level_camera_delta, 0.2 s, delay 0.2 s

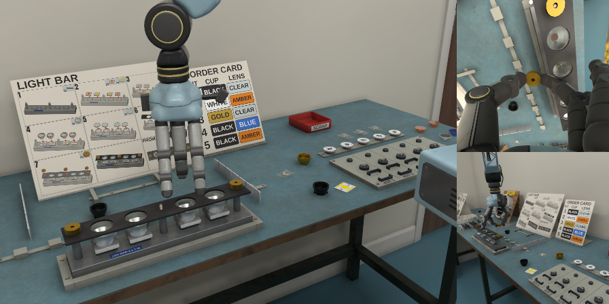R -111 374 827, 0 100 0, 14 0 -99, 19, tips 0 -22 175, 30 98 175, 0 20 177, -30 105 172. Base. Camera 1308, -2 39 92, 100 4 0

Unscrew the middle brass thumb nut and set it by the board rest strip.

R519503547500591499485t500511496i500500500m500481492r500503498 B500500500
